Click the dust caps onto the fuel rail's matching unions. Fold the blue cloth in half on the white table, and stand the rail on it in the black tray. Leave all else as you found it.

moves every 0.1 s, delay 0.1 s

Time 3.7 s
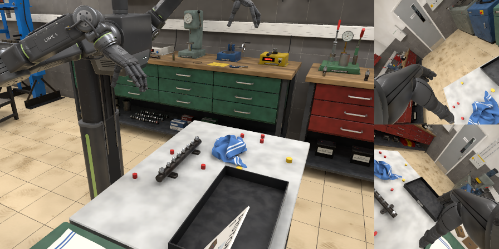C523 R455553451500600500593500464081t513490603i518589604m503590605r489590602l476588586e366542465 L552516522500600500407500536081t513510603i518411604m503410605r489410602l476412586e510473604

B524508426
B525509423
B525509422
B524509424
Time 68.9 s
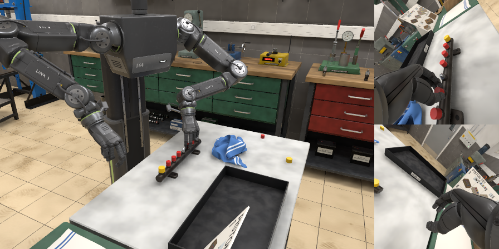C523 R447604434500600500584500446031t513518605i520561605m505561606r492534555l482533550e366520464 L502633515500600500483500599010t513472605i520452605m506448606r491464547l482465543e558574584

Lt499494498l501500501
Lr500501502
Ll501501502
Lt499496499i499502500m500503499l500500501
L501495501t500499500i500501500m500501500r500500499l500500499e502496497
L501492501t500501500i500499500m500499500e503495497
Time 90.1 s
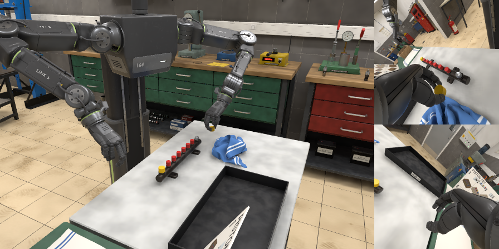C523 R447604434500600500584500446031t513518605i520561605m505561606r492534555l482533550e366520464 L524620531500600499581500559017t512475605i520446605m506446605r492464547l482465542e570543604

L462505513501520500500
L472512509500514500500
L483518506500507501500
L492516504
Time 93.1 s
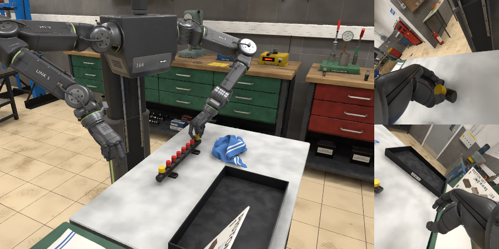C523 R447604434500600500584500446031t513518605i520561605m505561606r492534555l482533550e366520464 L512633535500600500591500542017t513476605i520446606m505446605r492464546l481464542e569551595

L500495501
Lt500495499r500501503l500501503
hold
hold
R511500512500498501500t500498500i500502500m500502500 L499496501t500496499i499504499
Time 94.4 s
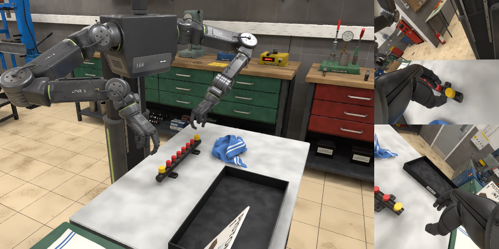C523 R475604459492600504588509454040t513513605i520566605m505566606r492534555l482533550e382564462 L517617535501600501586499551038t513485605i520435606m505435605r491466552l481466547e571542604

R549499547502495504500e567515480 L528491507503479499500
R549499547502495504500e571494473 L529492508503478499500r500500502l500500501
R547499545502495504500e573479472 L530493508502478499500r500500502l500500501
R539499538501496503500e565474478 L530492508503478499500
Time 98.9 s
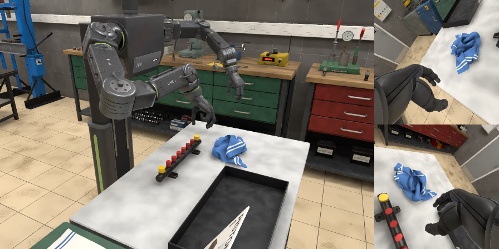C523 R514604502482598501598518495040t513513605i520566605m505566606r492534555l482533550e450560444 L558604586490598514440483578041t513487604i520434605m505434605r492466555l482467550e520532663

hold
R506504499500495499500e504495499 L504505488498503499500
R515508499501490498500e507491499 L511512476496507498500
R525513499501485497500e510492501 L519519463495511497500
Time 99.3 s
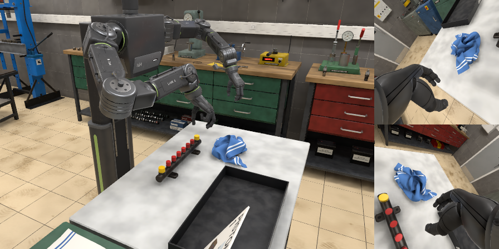C523 R516605502483599500599517500040t513513605i520566605m505566606r492534555l482533550e452558444 L560606583491599512443485580041t513487604i520434605m505434605r492466555l482467550e523533661

R531516499502482496500e510497503 L523522455494513496500
R533518499502480495500e510504507 L525524451493514495500
R534518499503480495500e510507508 L524524451492514494500
R533518500503480494500 L521521457492512495500
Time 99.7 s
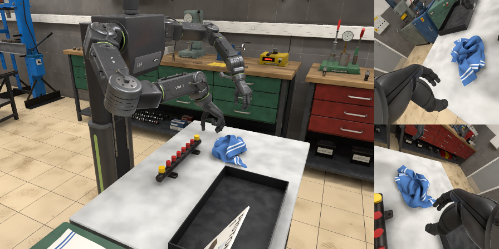C523 R527611502487599498597513520040t513513605i520566605m505566606r492534555l482533550e455559446 L567613569495600507454492589041t513487604i520434605m505434605r492466555l482467550e534538648

R533518500502480494500 L516516466494510496500
R534518500502479494500 L510509480496506497500
R534518499502479495500
R533519499502479495500
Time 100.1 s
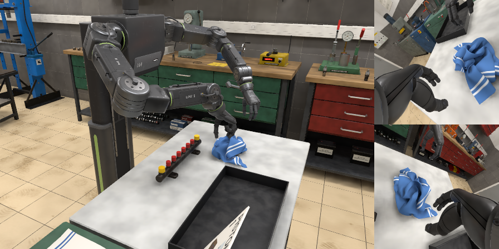C523 R539617502493600498590507544040t513513605i520566605m505566606r492534555l482533550e462560450 L573619557500600501464499593041t513487604i520434605m505434605r492466555l482467550e539541640

R531520499502480494500
R528525499502482495500
R523531499502486496500
R516534500501491497500
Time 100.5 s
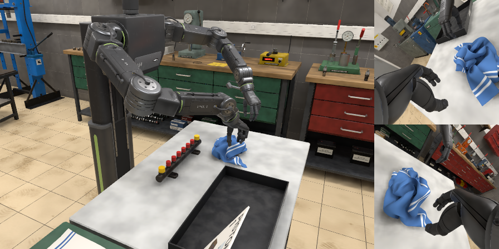C523 R550625501498600500577502564040t513513605i520566605m505566606r492534555l482533550e469563457 L573619557500600500464500593041t513487604i520434605m505434605r492466555l482467550e539541640

R508532500
R502522501
hold
hold
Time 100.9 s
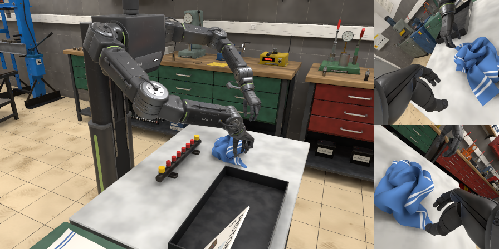C523 R554636501500600500573500568040t513513605i520566605m505566606r492534555l482533550e471568462 L573619557500600500464500593041t513487604i520434605m505434605r492466555l482467550e539541640

hold
hold
R500508500
R500517500
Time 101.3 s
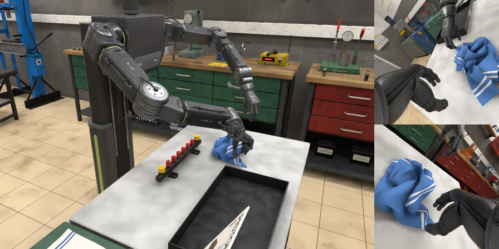C523 R554637501500600500573500568040t513513605i520566605m505566606r492534555l482533550e471568463 L573619557500600500464500593041t513487604i520434605m505434605r492466555l482467550e539541640

R501523501
R501522501
R500515500
R499507500
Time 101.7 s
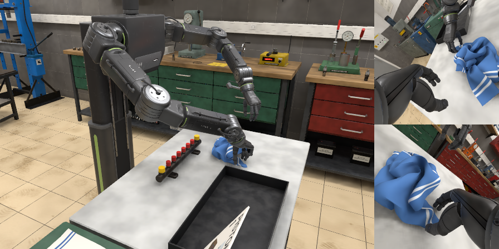C523 R555644501500600500573500568040t513513605i520566605m505566606r492534555l482533550e472572468 L573619557500600500464500593041t513487604i520434605m505434605r492466555l482467550e539541640

hold
hold
Rm501500500 L499500499
Rt500505500i500497500m500496500
Rt500507500i500495500m500494500
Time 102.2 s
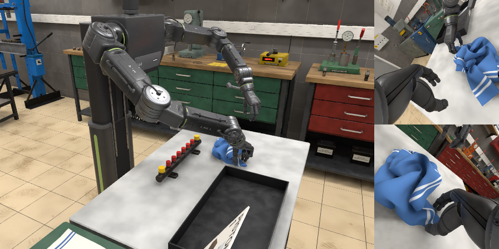C523 R555644501500600500573500568040t513513605i520565605m505565606r492534555l482533550e472572468 L573619557500600500464500593041t513487604i520434605m505434605r492466555l482467550e539541640

Rt500506500
Rt500506500i500495500m500494500
Rt500505500i500495500m500494500
Rt500505500i500495500m500494500
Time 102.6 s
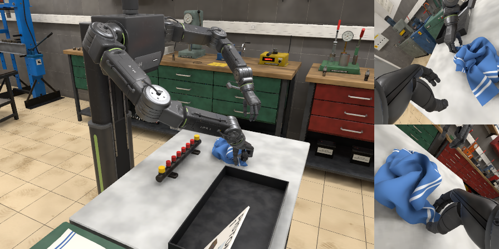C523 R554644501500600500573500568028t513518605i520559605m505558606r492534555l482533550e472572468 L573619557500600500464500593041t513487604i520434605m505434605r492466555l482467550e539541640

Rt500506500i500495500m500494500
Rt500506500i500495500m500494500
Rt500507500i500495500m500494500
Rt500507500i500495500m500494500
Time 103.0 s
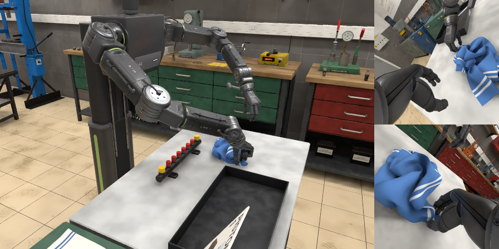C523 R554644501500600500573500568017t513522605i520553606m505551606r492534555l482533550e472572468 L573619557500600500464500593041t513487604i520434605m505434605r492466555l482467550e539541640

Rt500508499i500494499m500494499
Rt500508499i500494500m500494499
Rt500508499i500495500m500494499
Ri500496500m500495500
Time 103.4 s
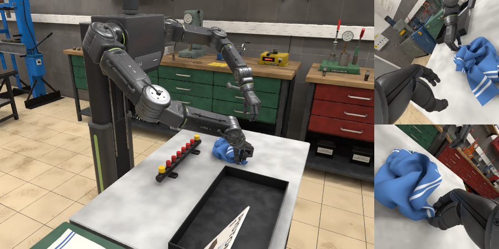C523 R554644501500600500573500568004t512528605i520547606m505544605r492534555l482533550e472572468 L573619557500600500464500593041t513487604i520434605m505434605r492466555l482467550e539541640

Ri500494500m500495500
Rt500501499m500494499
Ri500494499
Rt500506499i500498499m500497498
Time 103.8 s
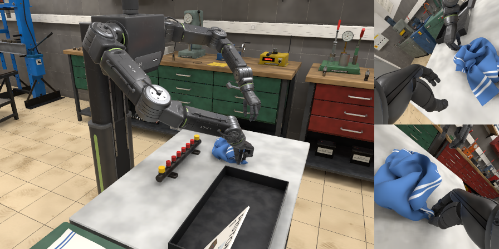C523 R555644502500600500573500568002t512527605i520542605m506541606r492534555l482533550e472572468 L573619557500600500464500593041t513487604i520434605m505434605r492466555l482467550e539541640

Rt501511498i499497499m499496498r500500499l500500499
Rt501513497i498497499m499496497r500500497l501500498
Rt501513497m499494497
Ri499496499l501500498
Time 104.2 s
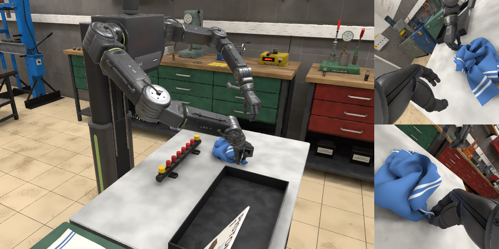C523 R555644502500600500573500568001t512528605i520542606m505542606r492534553l483533548e472572468 L573619557500600500464500593041t513487604i520434605m505434605r492466555l482467550e539541640

Rr500500498l500500498
Rr500500498
Rt501513496r500500498l500500498
Rm499493497r500500498
R498500500t501514496i498494498l501501498
R498491500t502517494i498493497m499491495r500501498e501493495
R498481500
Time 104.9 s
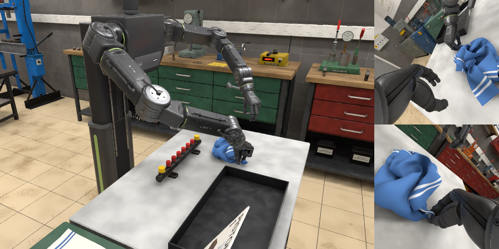C523 R554644502500600500573500568001t512529605i520542606m505542607r492534550l483533545e472571467 L573619557500600500464500593041t513487604i520434605m505434605r492466555l482467550e539541640

R499473500r500501498l500501499
R498473500
R498481500
Rr500501499l500501499
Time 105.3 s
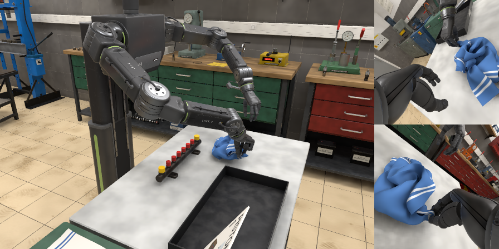C523 R554635501500600500573500568001t513529605i521542606m506542606r492535548l482534544e472567463 L573619557500600500464500593041t513487604i520434605m505434605r492466555l482467550e539541640

hold
hold
hold
hold
R498499499
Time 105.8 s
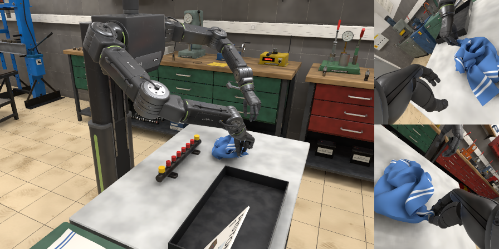C523 R554635501500600500573500568001t513529605i521542605m506542606r492536547l482535543e472567463 L573619557500600500464500593041t513487604i520434605m505434605r492466555l482467550e539541640

hold
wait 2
R498489487500502500500
R497478474500505500500
R495469458500507500500
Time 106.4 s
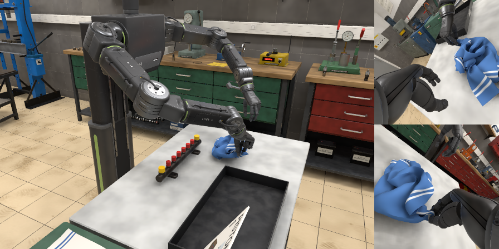C523 R554633499500600500574500567001t513529605i521542606m506542606r492536547l482535543e470565460 L573619557500600500464500593041t513487604i520434605m505434605r492466555l482467550e539541640

R493467449500509500500
R491470441500510500500e479481472
R489475439500511500500e477482474
R489480446501510500500
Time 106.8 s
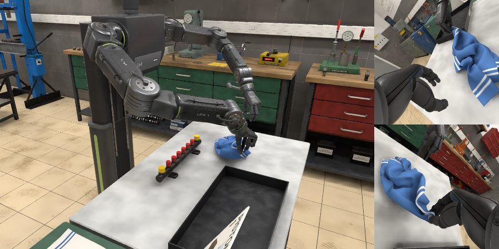C523 R552622481500600500581500559001t513529605i521542606m506542606r492536547l482535543e463559450 L573619557500600500464500593041t513487604i520434605m505434605r492466555l482467550e539541640

R490485457501508500500
R493491474
R496496488
hold
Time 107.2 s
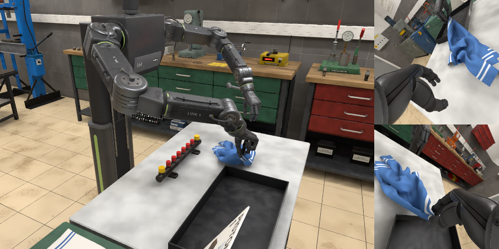C523 R549618467500600501586499551001t513529605i521542605m506542606r492536547l482535543e458557446 L573619557500600500464500593041t513487604i520434605m505434605r492466555l482467550e539541640

hold
hold
hold
L498502485500498500500t499503500i500497500m500497500
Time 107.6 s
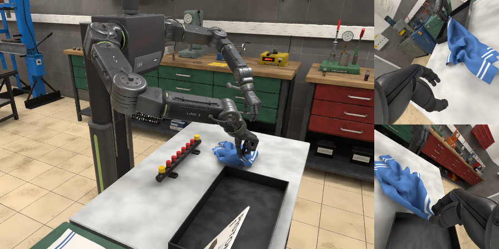C523 R549618467500600500586500551001t513529605i521542605m506542606r492536547l482535543e458557446 L573619557500600500464500593041t513487604i520434605m505434605r492466555l482467550e539541640

R499499500 L497505470500495500500t499505500i500495500m500495500
L496509453500492500500
L495511444500491500500
L495512438500490499500t500501500
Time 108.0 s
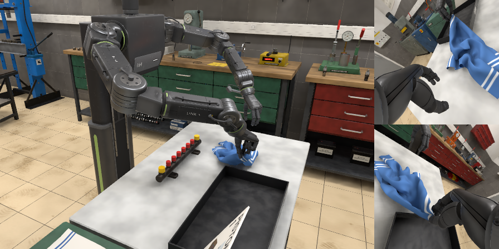C523 R549618467500600500586500551001t513529605i521542605m506542606r492536547l482535543e458557446 L572622544499600500457500590050t512492604i520430605m505430605r492466555l482467550e543546630

L495512437500490499500
L495513438500489499500e506524442
L495516441499489499500e502522442
L496522456499492499500
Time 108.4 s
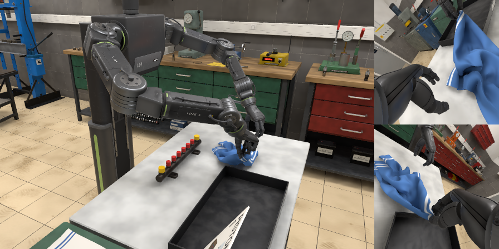C523 R549618467500600500586500551001t513529605i521542605m506542606r492536547l482535543e458557446 L570627522499600501446499584050t512492604i520430605m505429605r492466555l482467550e545554610

L496525473
L497519489500498499500
hold
L499502500
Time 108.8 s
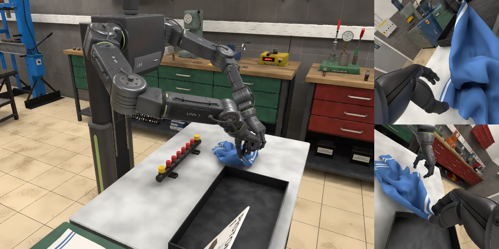C523 R549618467500600501586500551001t513529605i521542605m506542606r492536547l482535543e458557446 L569634515500600500443500582050t512492604i520430605m505429605r492466555l482467550e543560602

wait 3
R499499501
L500499502
L500499503
hold
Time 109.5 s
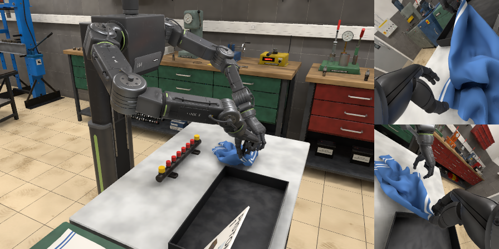C523 R549618467500600501586500551001t513529605i521542605m506542606r492536547l482535543e458557446 L570634515500600500443500582050t512492604i520430605m505429605r492466555l482467550e543560602

hold
hold
L500508500
L500517499
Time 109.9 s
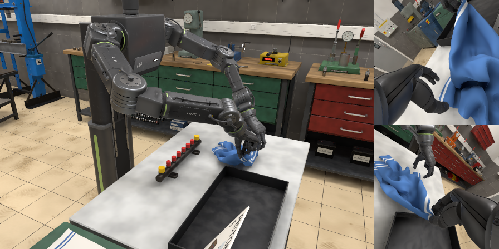C523 R549618467500600501586500551001t513529605i521542605m506542606r492536547l482535543e458557446 L570634515500600500443500582050t512492604i520430605m505429605r492466555l482467550e543560602

L500523499
L500523499
L500515500
hold
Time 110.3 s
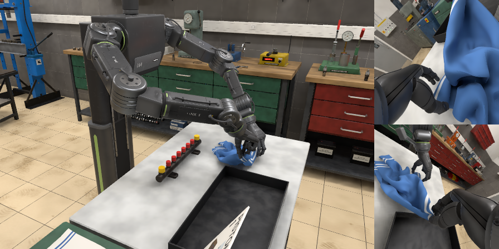C523 R549618467500600501586500551001t513529605i521542605m506542606r492536547l482535543e458557446 L570642515500600500443500582050t512492604i520430605m505429605r492466555l482467550e541564599

hold
hold
Lt500496500i500503500m500503500
Lt500494500i500506500m500505500
Lm500505500
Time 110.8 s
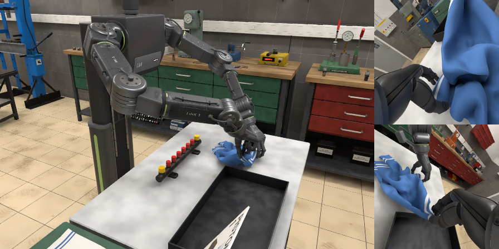C523 R549618467500600501586500551001t513529605i521542605m506542606r492536547l482535543e458557446 L570643515500600500443500582045t512489604i520432605m505432605r492466555l482467550e541564599

Lt500495500i500505500m500505500
Lt500496500i500505500m500505500
Lt500496500i500505500m500505500
Lt500497500i500505500m500505500
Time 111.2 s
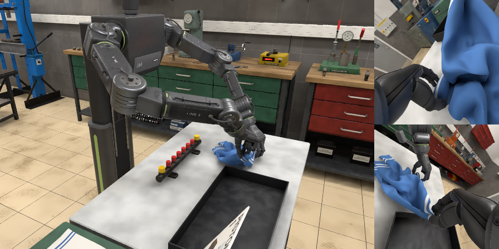C523 R549618467500600501586500551001t513529605i521542605m506542606r492536547l482535543e458557446 L570643515500600500443500582034t512484604i520438605m505438605r492466555l482467550e541564599

Lt500496500i500505500m500505500
Li500505500m500505500
Lt500496500i500505500m500506500
Lt500496500i500505500m500506500
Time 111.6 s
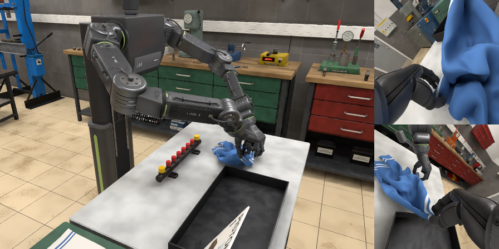C523 R549618467500600501586500551001t513529605i521542605m506542606r492536547l482535543e458557446 L570643515500600500443500582023t513480604i520445605m505445606r492466555l482467550e541564599

Lt500496500i500505500m500506500
Lt500496500i500505500m500506500
Lt500496500i499505500m500506500
Lt500496500i499505500m500506500
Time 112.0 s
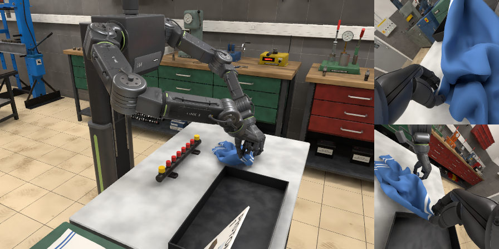C523 R549618467500600501586500551001t513529605i521542605m506542606r492536547l482535543e458557446 L570643515500600500443500582012t513476604i520451605m505452606r492466555l482467550e541564599

Lt500496500i500505500m500506500
Lt500495500i500506500m500506500
Lt500495500i500506500m500506500
Lt500495500i500506499m500506499
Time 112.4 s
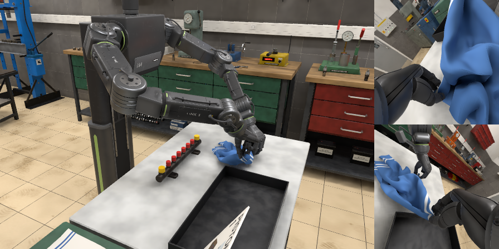C523 R549618467500600501586500551001t513529605i521542605m506542606r492536547l482535543e458557446 L570643515500600500443500582003t513472605i520455606m505458606r492466555l482467550e541564599

Lt500494500i500506498
Lt500493499
hold
Lt500491497i498502499m499505497r500500499
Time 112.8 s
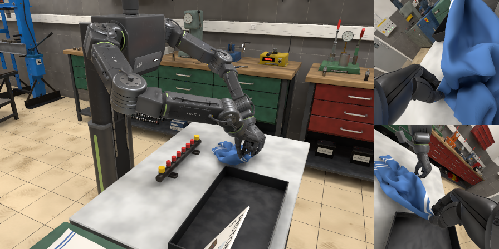C523 R549618467500600501586500551001t513529605i521542605m506542606r492536547l482535543e458557446 L570643515500600500443500582000t513471605i521459605m505460606r492466555l482467550e541564599

Lt501488496i498504499m499506497r500500497l501500498
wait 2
Lr500500498l500500498
L499493501t501485495i498506498m499508496r500500498
L499480501t501484495r500500498l500500498
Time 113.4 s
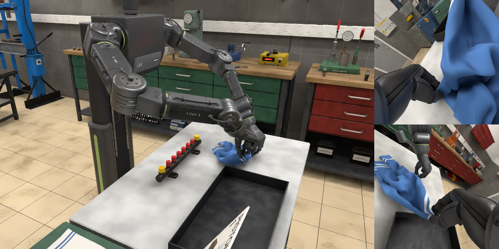C523 R549618467500600501586500551001t513529605i521542605m506542606r492536547l482535543e458557446 L570642515500600500443500582000t513471605i521460605m505460606r492466552l482467547e541564599

L499469501r500500498l500499498
L498465501r500500498
L498472501i497506498r500500498l500499498
L498484501r500499498e505489501
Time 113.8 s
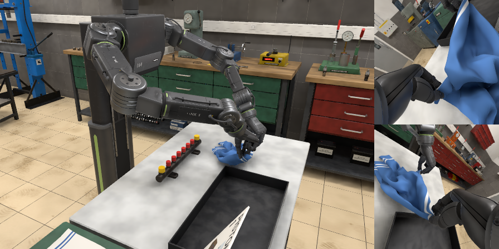C523 R549618467500600501586500551001t513529605i521542605m506542606r492536547l482535543e458557446 L570632515501600500443500582000t512470605i521460605m503461606r492466549l482466545e543559603

Ll500499498
hold
Lr500499499
hold
